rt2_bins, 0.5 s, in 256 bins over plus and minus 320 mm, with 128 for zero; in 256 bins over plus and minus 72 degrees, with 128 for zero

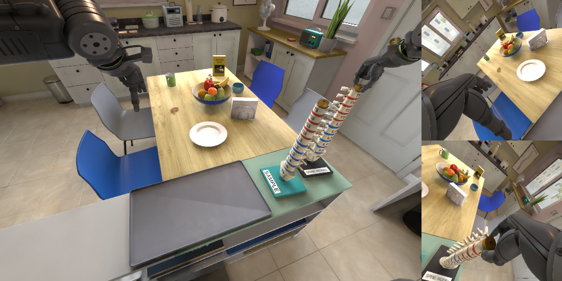R 577 -567 409, 0 1 -100, 98 -19 0, 15, tips 12 20 104, 13 59 105, 6 38 58, -9 35 52, -18 34 48. L 555 119 435, 0 0 -100, -100 0 0, 81, tips 13 10 103, 18 -89 104, 3 -90 105, -11 -90 102, -24 -88 86. Base. Head -8 44. Camera 135 -13 662, 71 -10 -70, -14 -99 0

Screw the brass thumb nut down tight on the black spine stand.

0 128 128 128 128 128 128 234 122 131 128 134 125 128 128 128 128 128 128 128 128 128 128 128 128 128 128 128 128 0 128 128 128 128 128 128 128 128 128 128 128 128 128 128 128 128 128 128 128 128
